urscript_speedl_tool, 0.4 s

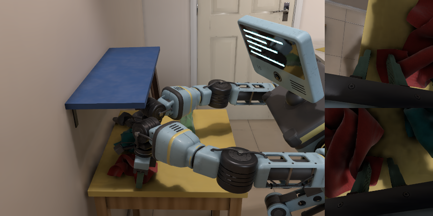R -92 701 1009, -18 98 -2, 6 3 100, 32. L -110 700 874, -18 98 3, 6 -2 100, 33. Base. Camera 715, -2 44 90, 100 5 0

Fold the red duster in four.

speedl(in_tool([0.000, -0.009, 0.000, 0.00, 0.00, 0.00]), a=5) # right
rq_move(211) # right
speedl(in_tool([-0.001, 0.009, 0.001, -0.01, 0.00, 0.00]), a=5) # left
rq_move(209) # left
set_base([0.000, 0.000, 0.000])
